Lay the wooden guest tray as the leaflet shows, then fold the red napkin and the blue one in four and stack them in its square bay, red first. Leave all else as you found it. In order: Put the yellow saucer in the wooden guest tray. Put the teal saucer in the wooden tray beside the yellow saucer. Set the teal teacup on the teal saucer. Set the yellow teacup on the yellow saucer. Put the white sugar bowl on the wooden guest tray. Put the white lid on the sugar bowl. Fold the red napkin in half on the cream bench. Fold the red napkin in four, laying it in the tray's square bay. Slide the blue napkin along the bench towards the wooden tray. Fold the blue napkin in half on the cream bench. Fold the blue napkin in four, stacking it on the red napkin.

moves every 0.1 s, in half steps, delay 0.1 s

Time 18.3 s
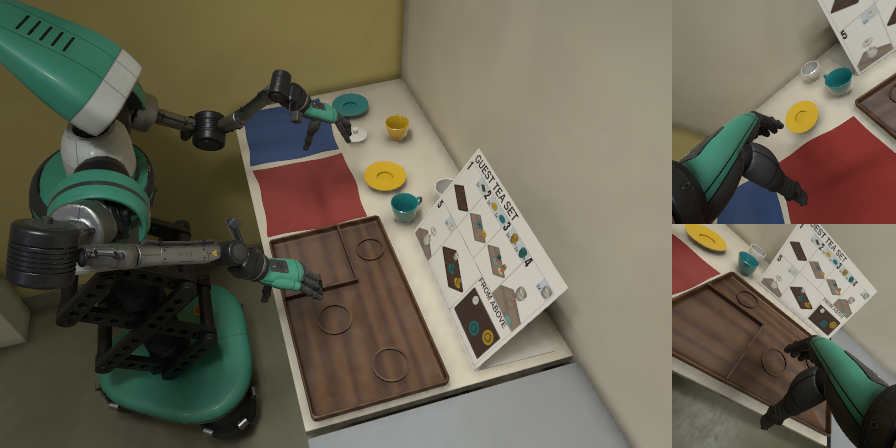C549 R462757421499600500597501524096t515488623i521606624m504606625r487607622l472604602e383658375 L482746537501600500403501475096t515512623i521394624m504394625r487393622l472396602e397750559

hold
R500492500e496506490 L500492500
R500476498e487512473 L498474500e495480488
R498456498500500498500e482510461 L498454500500500498500e493462480
R498444498e482502461 L496444498e491450476
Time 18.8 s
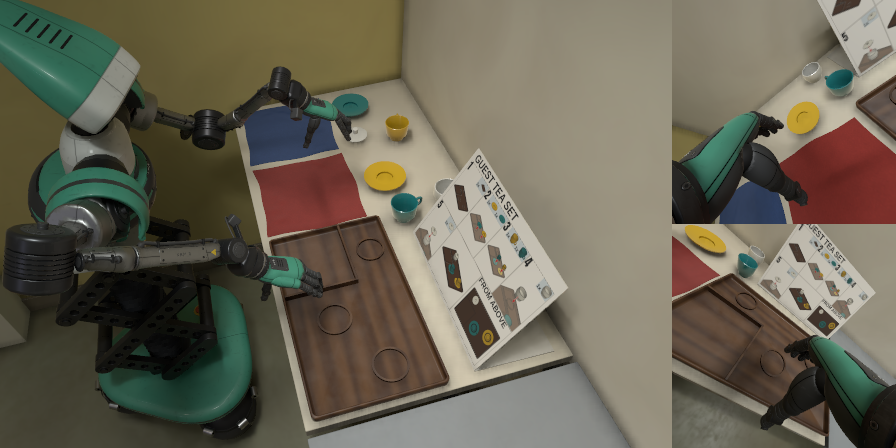C549 R462752421499600500597500525096t515488623i521606624m504606625r487607622l472604602e381660371 L483741537501600500403501475096t515512623i521394624m504394625r487393622l472396602e397746557

R498444498e486498467 L498444498e493448478
R500452500e493500472 L500452500e493450480
R502464502e499502474 L502466502e489456482
R502480502500500502500e505508478 L502486502500500502500e487470485
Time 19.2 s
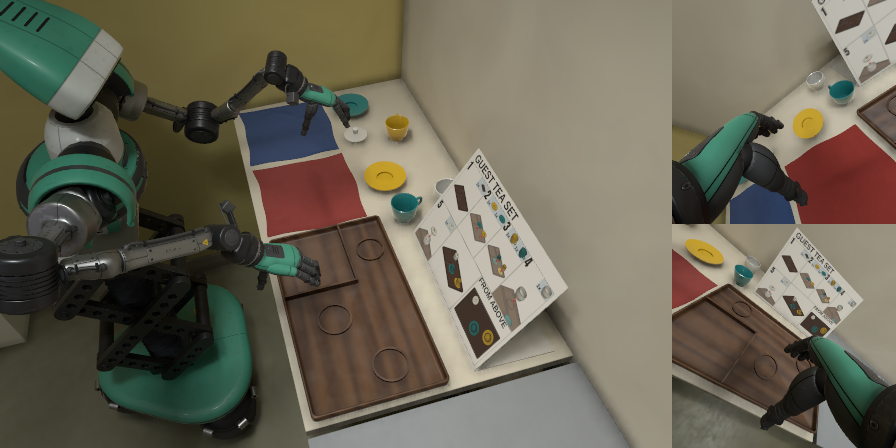C549 R462742421500600500597500525096t515488623i521606624m504606625r487607622l472604602e379659365 L482731537501600500403501475096t515512623i521394624m504394625r487393622l472396602e395736553

R500496500e503510488 Le491488488
hold
hold
hold
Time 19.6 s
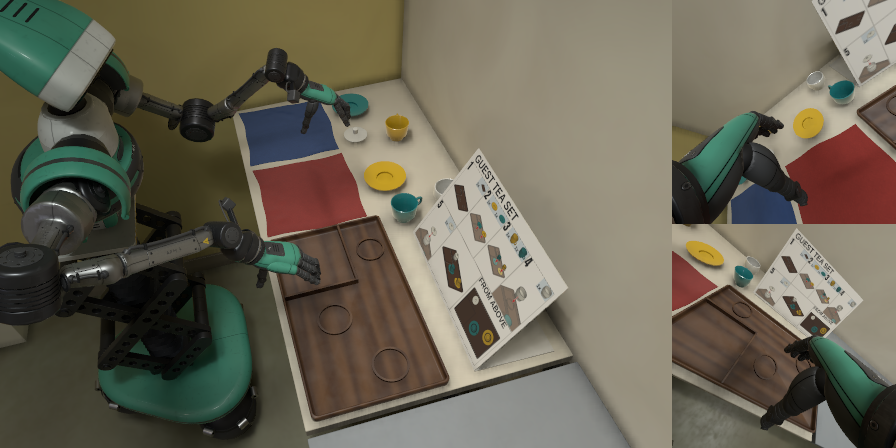C549 R462742421499600500597501525096t515488623i521606624m504606625r487607622l472604602e379661363 L482732537500600500403500475096t515512623i521394624m504394625r487393622l472396602e394735552

hold
hold
Rt500496499i500505498m500502499r500501500
R500498500t500488495i500513493m500509495r500506497l500502498
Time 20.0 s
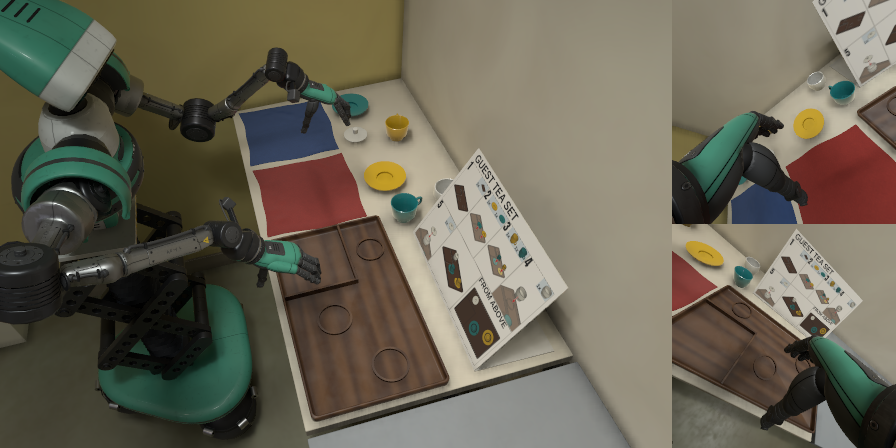C549 R462742421499600500597501525096t515488623i521606624m504606625r487607622l472604602e379661363 L482731537501600500403500475096t515512623i521394624m504394625r487393622l472396602e394734552

Rt499482489i500517489m500513491r500514492l499509494
Rt501481487i500519485m500520486r500516489l499513490
Rt504487488r500516487l497519483
Rm500510492l498513487
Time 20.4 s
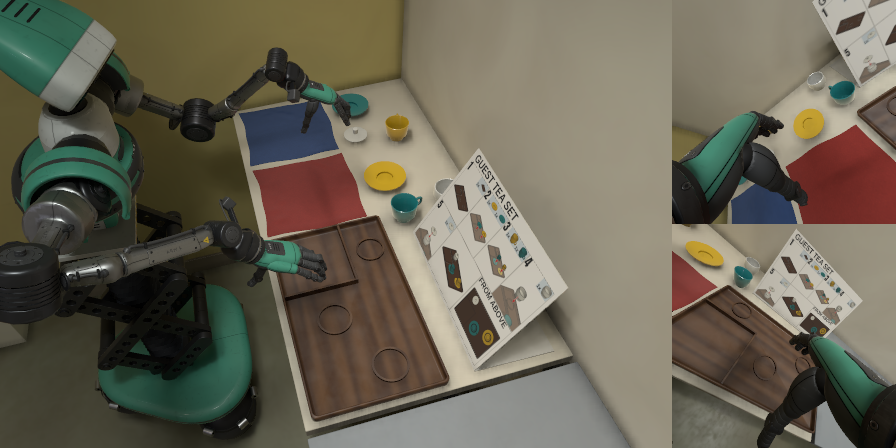C549 R462742421499600500597501525096t515468611i521625612m504624614r487622612l471614595e379661363 L482731537501600500403500475096t515512623i521394624m504394625r487393622l472396602e394734552

Rt501497496r500507494
Rt497499499i500501499l500503496
hold
Rt498500500 Lt500504499i500495498m500498499
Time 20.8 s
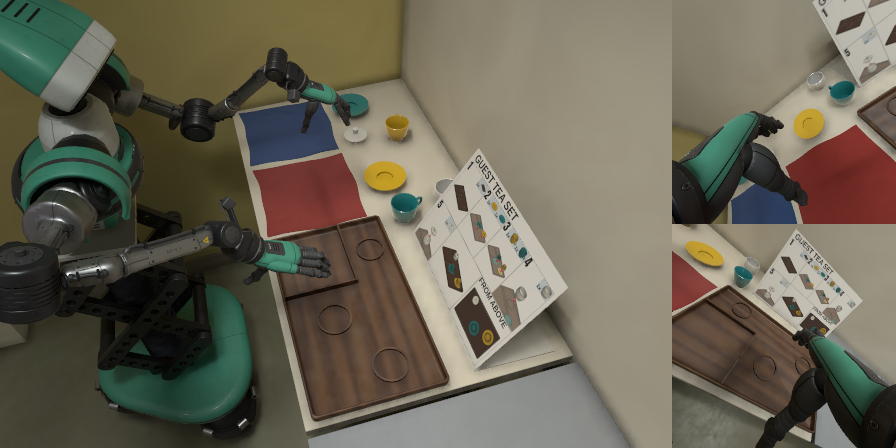C549 R462742421499600500597501525096t516464607i521630607m504630608r487631605l470624585e379661363 L482731537501600500403501475096t515512623i521394624m504394625r487393622l472396602e394734552

Lt498512494i500491495m500491495r500495497l500498499
Lt501518489i500480487m500483489r500487492l499491494
Lt501519486i500481485m500482487r500483489l499487490
Lt502513489i500486488m500489491r500483488l498483484
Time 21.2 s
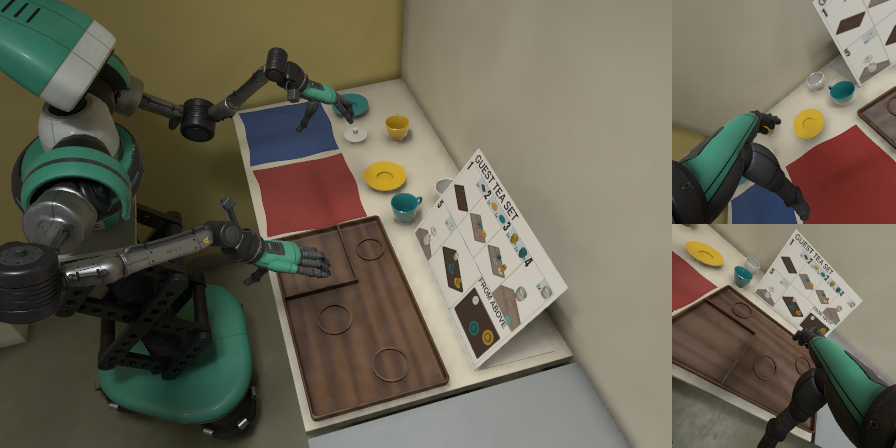C549 R462742421499600500597501525096t515464606i521630607m504630608r487631604l470624585e379661363 L482731537501600500403501475096t515527615i521380617m504381618r487384616l471391599e394734552

Lt499507494i500493493m500491493
Lt497502497m500495496r500493494
Lt498501499r500497497l499497496
Lt501500499
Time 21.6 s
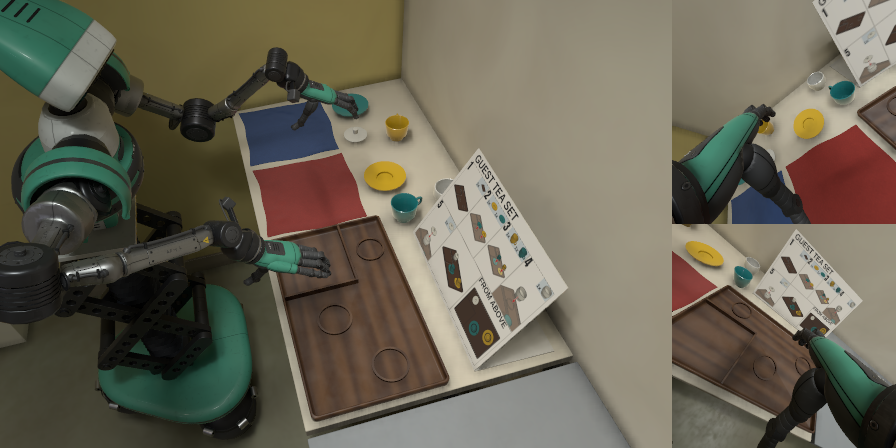C549 R462742421499600500597501525096t515464606i521630607m504630608r487631604l470624585e379661363 L482731537501600500403501475096t514536607i521370607m504370608r487369605l470377585e394734552

Re496522490
Re493540484
Re491546482
R500500498e493542486
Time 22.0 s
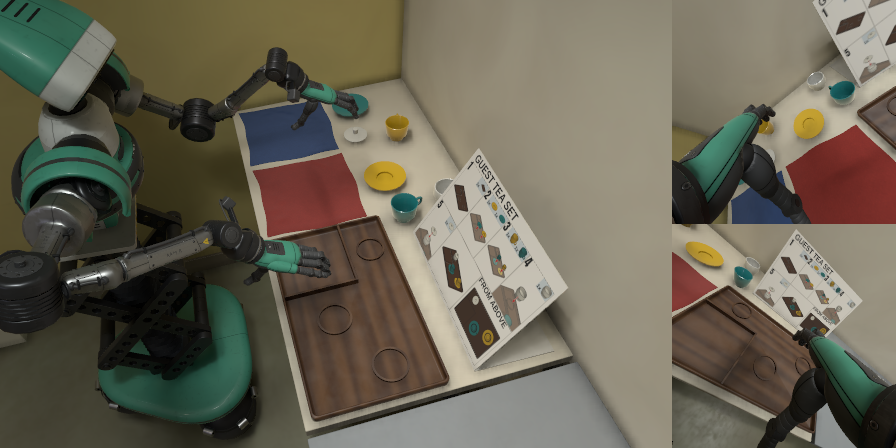C549 R462742421499600501597501525096t515464606i521630607m504630608r487631604l470624585e378667361 L482731537501600500403500475096t516536606i521370607m504370608r487369605l470377586e394734552

Re493538488
Re496536490
Re494532490
R500498500500502500500
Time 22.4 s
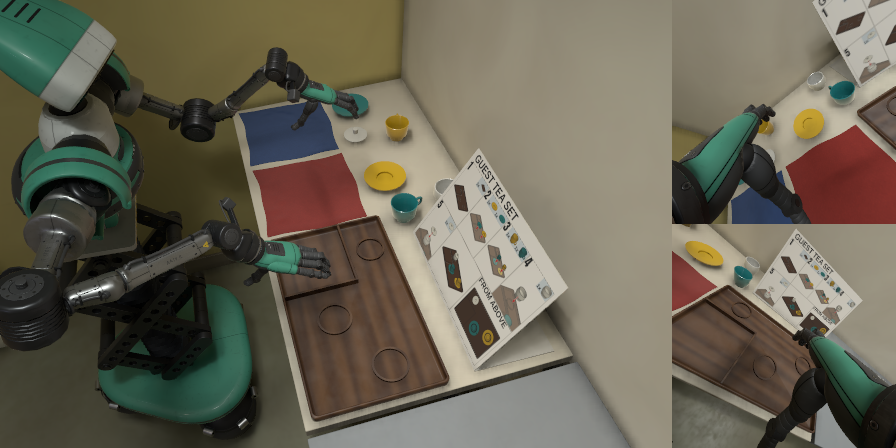C549 R462742421499600500597501525096t515464606i521630607m504630608r487631604l470624585e377672359 L482731537501600500403501475096t516536606i521370607m504370608r487369605l470377586e394734552

hold
hold
hold
B503498500
B509494500
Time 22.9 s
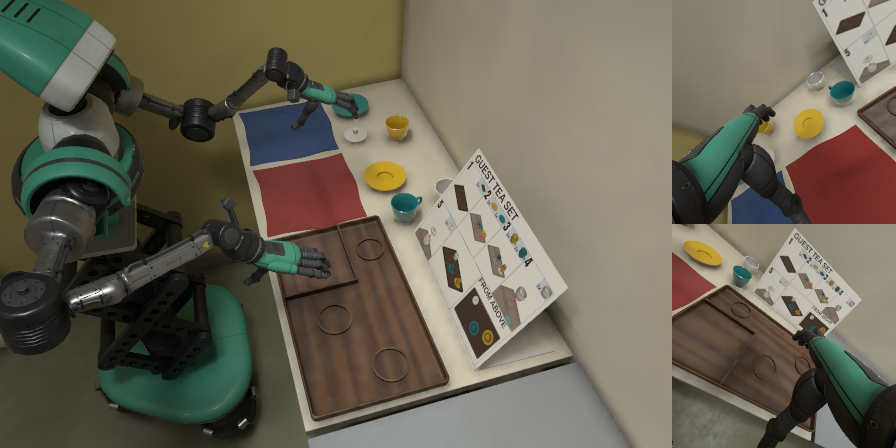C549 R462742421499600500597501524096t515464606i521630607m504630608r487631604l470624585e377675358 L482731537501600500403501475096t516536606i521370607m504370608r487369605l470377586e394734552

B517489501
B524484501
B531480501
B536477501
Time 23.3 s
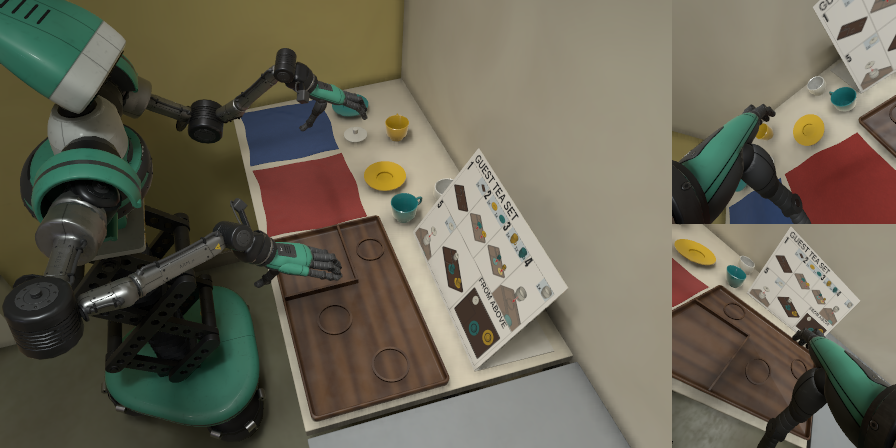C549 R470742419499600500597501524096t515464606i521630607m504630608r487631604l470624585e384675356 L490731535501600500403501475096t516536606i521370607m504370608r487369605l470377586e400734550

B539475501
R500500500 B541474501
B541473501
B541474502
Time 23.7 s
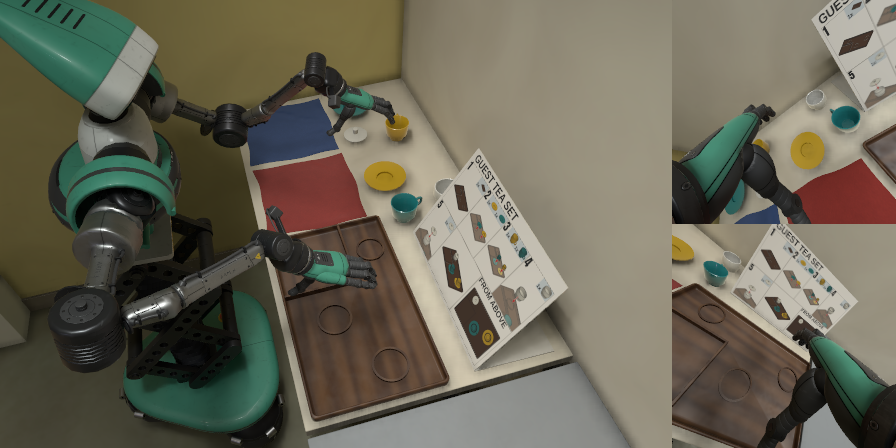C549 R491742412499600500597501525096t515464606i521630607m504630608r487631604l470624585e406675349 L511731529501600500403501475096t516536606i521370607m504370608r487369605l470377586e422734543

B538475502
B534478501
B527482501
B521487501
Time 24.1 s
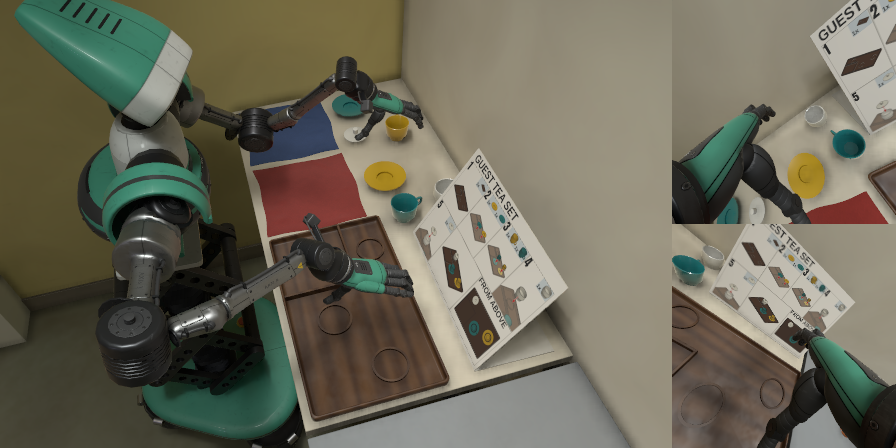C549 R508742407499600500597501525096t515464606i521630607m504630608r487631604l470624585e422675344 L527732524500600500403500475096t516536606i521370607m504370608r487369605l470377586e438734537

B514491501
hold
hold
hold
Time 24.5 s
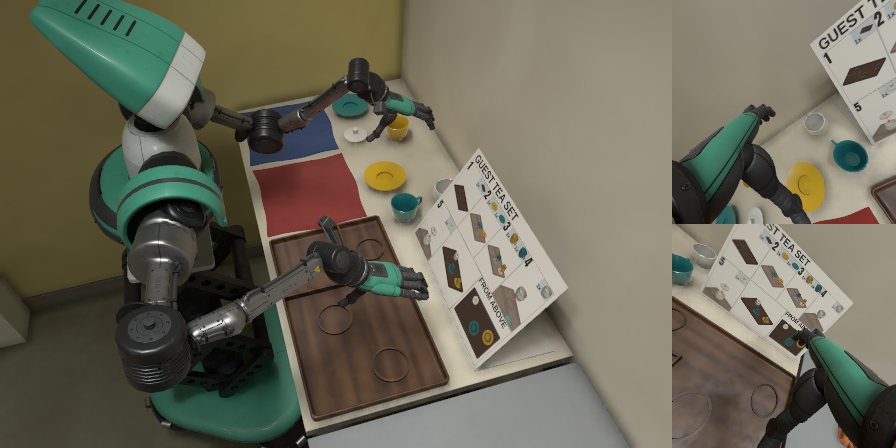C549 R512742406499600500597501525096t515464606i521630607m504630608r487631604l470624585e427675343 L531731523500600500403500474096t516536606i521370607m504370608r487369605l470377586e442734536

hold
hold
hold
hold
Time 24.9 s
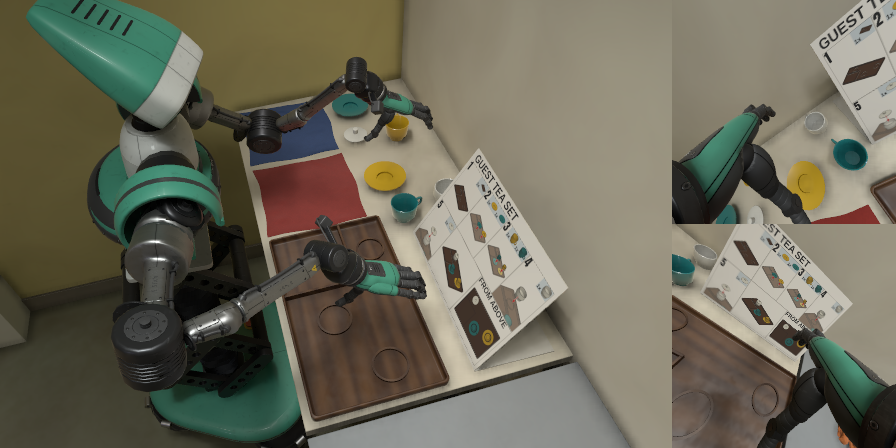C549 R511742406499600500597501525096t515464606i521630607m504630608r487631604l470624585e427675343 L530731523501600500403501474096t516536606i521370607m504370608r487369605l470377586e441734536

hold
hold
E508501
E528505
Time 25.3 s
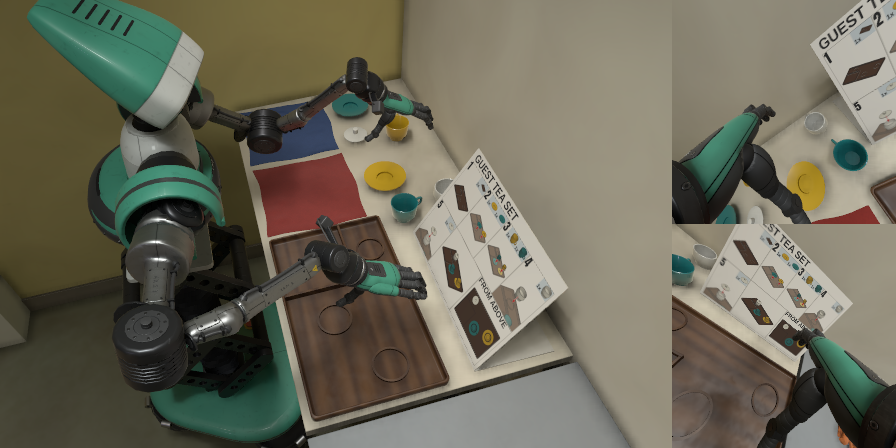C549 R511742406499600500597501525096t515464606i521630607m504630608r487631604l470624585e427675343 L530731523501600500403501474096t516536606i521370607m504370608r487369605l470377586e441734536

E551509
E562511
E550509
hold
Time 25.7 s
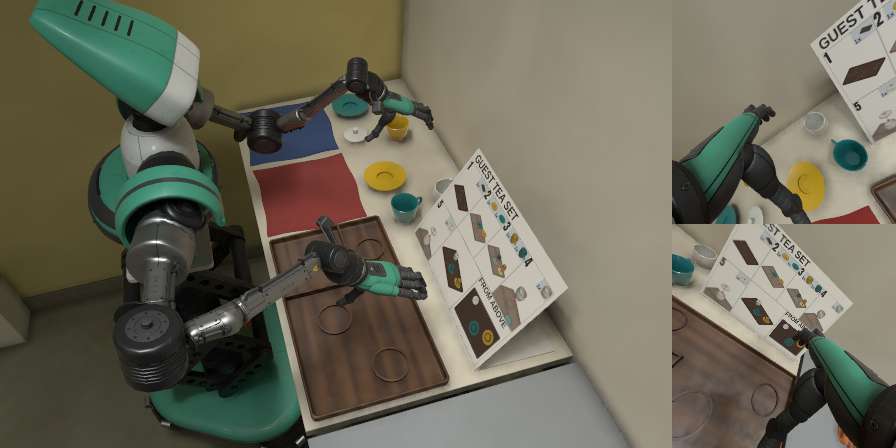C549 R511742406499600500597501525096t515464606i521630607m504630608r487631604l470624585e427675343 L530731523501600500403501474096t516536606i521370607m504370608r487369605l470377586e441734536

hold
hold
hold
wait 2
R501504523500496500500t500501502i500498502m500498502r500498502l501498503 L493508521t499499502i500502502m500502502r500502502l501503503e490504525
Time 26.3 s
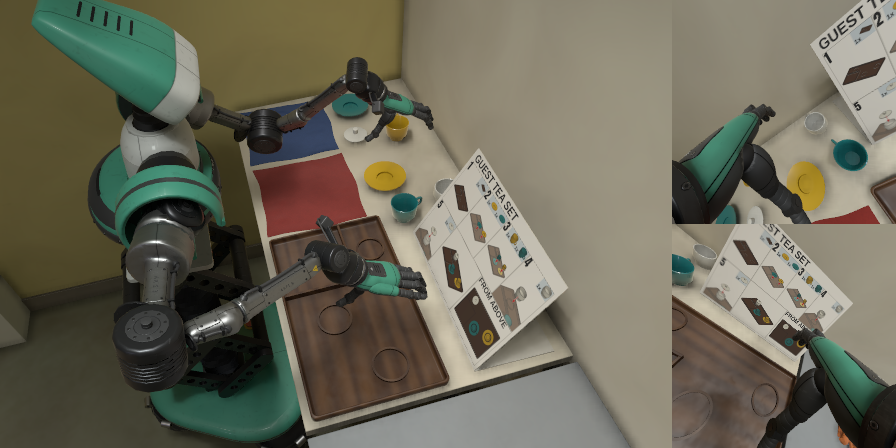C549 R511742406499600500597501525096t515464606i521630607m504630608r487631604l470624585e427675343 L530731523501600500403501474096t516536606i521370607m504370608r487369605l470377586e441734536

R503512550500492500500t500505505i500495505m500495505r500495505l502495505 L486518546500498500500t499496505i500506505m500505505r500506505l501504505e479506551
R505520581500488500500i500495505r500495505 L479530577500496500500e462506578
R507522598500486500500t500505504i500494505m500495504r500494505 L473536592500496500500t500496504i500506505m500506505r500506504e453510574
R509526608500484500500m500496503 L469540604500494500500t500496503e445516562
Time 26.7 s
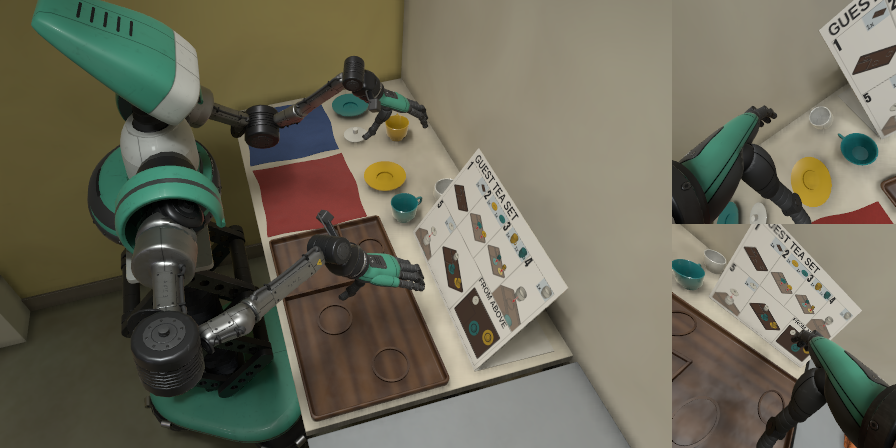C549 R512744415499600500595501530096t515467610i521626611m504626612r487627609l471619590e433681343 L528734531501600500404501473096t515533610i521375611m504374612r487374609l471381590e438735545

R508528610500484500500t500503502 L469540604t500498501i500501500m500501500
R508526612500484498500i500497502r500499500 L470540606500494500500t500496502i500503501m500502500
R508526612500484498500t500499500i500499500l500501499 L468540606500494502500t501500500i500501500m500501500
R510526613500482498500t500501500i500500499l500501500 L468540606500494502500t500499501
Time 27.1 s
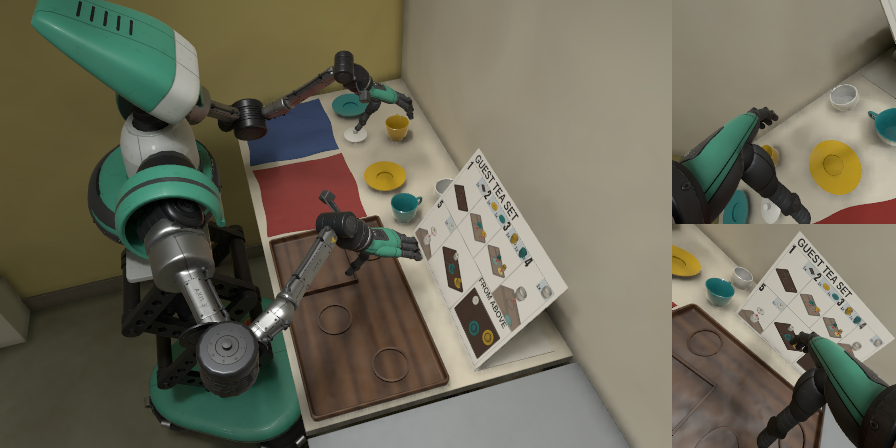C549 R513750440499600500591501542096t515471613i521621615m504622615r487623611l471619590e455704354 L521744554501600500405501469096t515529613i521379614m504378614r487377611l471381590e424739558

R508526612500482500500i500501499 L468540606500496500500t500494503i500503502m500502501
R508526612500484500500e563556584 L469542604500496500500t500489505i500506503m500504501
R508526612500484500500l500499501 L469540604500494500500t500501499i500498500m500499500
R508526612500482498500t500499500 L471540604500494500500i500496498
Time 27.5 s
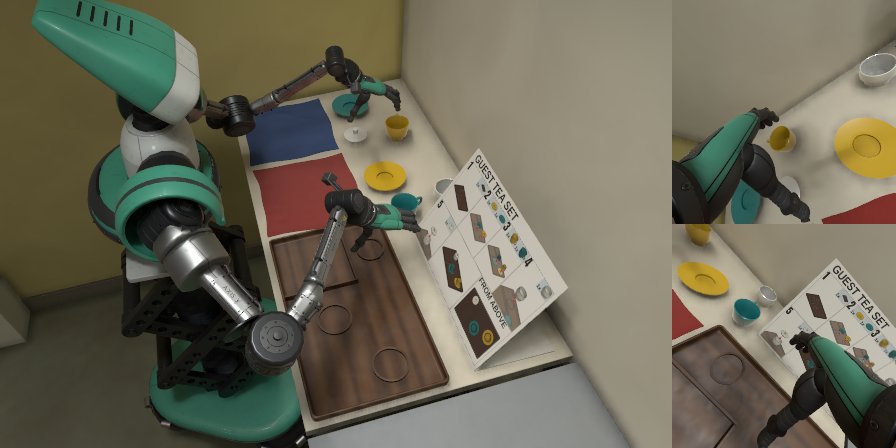C549 R515755460499600500586501551096t515472613i521622614m504622615r487623611l471620590e465714367 L516751573500600500406500467096t515523616i521382616m504380615r487377611l471381590e416740563

R508526610502482498500 L470540606500494500500
R508526610502484498500 L468540606
R508528610500484498500 L467542603500494500500
R508526612500484498500 L469540604
